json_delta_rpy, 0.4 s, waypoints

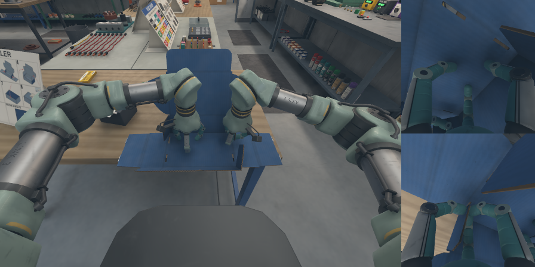R 524 -119 26, 16 1 -99, -2 100 1, 0, tips 0 -11 132, 5 4 131, -6 4 131. L 516 47 16, 2 1 -100, 49 87 1, 58, tips 0 42 146, 28 -16 144, -31 -18 145. Base. Head 0 46. Camera 104 0 490, 69 0 -72, 0 -100 0

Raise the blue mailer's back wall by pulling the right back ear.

{"right": {"position": {"x": -13.6, "y": -1.2, "z": -28.9}, "rotation": {"roll": 0.0, "pitch": -2.9, "yaw": 0.0}, "grip": 0.03, "thumb": {"thumb_x": 0.0, "thumb_y": 13.9, "thumb_z": -10.2}, "index": {"index_x": -16.5, "index_y": -10.4, "index_z": -16.4}, "middle": {"middle_x": 17.6, "middle_y": -10.7, "middle_z": -16.8}}, "left": {"position": {"x": -23.5, "y": 6.3, "z": 58.3}, "rotation": {"roll": -0.5, "pitch": 0.9, "yaw": 0.1}, "grip": 0.49, "thumb": {"thumb_x": 0.0, "thumb_y": 1.3, "thumb_z": 0.8}, "index": {"index_x": 9.7, "index_y": -6.1, "index_z": 2.6}, "middle": {"middle_x": -6.4, "middle_y": -4.0, "middle_z": 1.7}}}
